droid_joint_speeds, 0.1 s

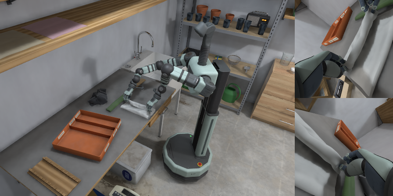R joints 61 28 118 70 44 9 -120, 623 -63 900, 14 17 -98, 64 74 22, 0, tips 14 40 101, 20 49 105, 4 47 104, -11 43 102. L joints 113 -17 44 110 71 12 65, 441 62 899, 5 4 -100, -83 -55 -6, 0, tips 10 -45 99, 19 -48 105, 2 -49 105, -11 -42 102. Torso joints 785. Base. Camera 603 1333 2039, -8 -78 -62, -100 8 3

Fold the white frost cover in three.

[-0.21, 0.14, 0.01, 0.06, -0.32, -0.27, -0.21, 1.00, 0.000, 0.000, 0.000, 0.000, 0.000, 0.000, 0.000, 0.000, 0.000, 0.000, 0.000, 0.000, -0.08, -0.11, -0.09, 0.02, -0.04, 0.20, -0.06, 1.00, 0.000, 0.000, 0.000, 0.000, 0.000, 0.000, 0.000, 0.000, 0.000, 0.000, 0.000, 0.000, 0.000, 0.000, 0.000, 0.00]
